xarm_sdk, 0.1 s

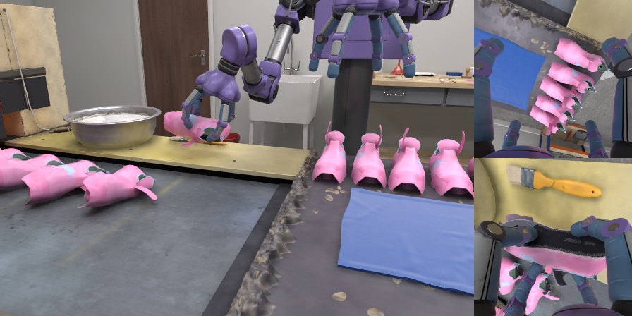R 598 -457 87, 3 -44 -90, 67 68 -31, 96, tips 0 -48 178, 55 -3 177, -3 67 179, -43 2 178. L 737 -32 278, 0 0 -100, -46 -89 0, 195, tips 0 110 179, 110 0 179, 0 -110 179, -110 0 179. Camera 1588 -81 338, -92 -25 -32, -26 97 0
right.set_servo_cartesian([598.4, -457.0, 86.8, -161.2, 18.1, 141.4])
right.set_gripper_position(416)
right.move_thumb(0.0, -47.9, 178.1)
right.move_index(54.7, -3.4, 177.1)
right.move_middle(-2.6, 67.3, 178.5)
right.move_ring(-43.2, 2.3, 177.8)
left.set_servo_cartesian([737.2, -32.4, 277.7, 179.9, 0.0, -27.6])
left.set_gripper_position(850)
left.move_thumb(0.0, 109.8, 178.8)
left.move_index(109.9, 0.0, 178.8)
left.move_middle(0.0, -109.9, 178.8)
left.move_ring(-109.9, 0.0, 178.8)

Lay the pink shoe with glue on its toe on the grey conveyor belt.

right.set_servo_cartesian([599.9, -456.1, 88.4, -161.0, 18.4, 141.9])
right.set_gripper_position(351)
right.move_thumb(0.0, -21.7, 167.1)
right.move_index(27.7, 10.5, 168.1)
right.move_middle(-0.9, 26.0, 166.6)
right.move_ring(-6.2, -6.7, 158.8)
left.set_servo_cartesian([737.0, -32.4, 277.7, 179.9, 0.0, -27.6])
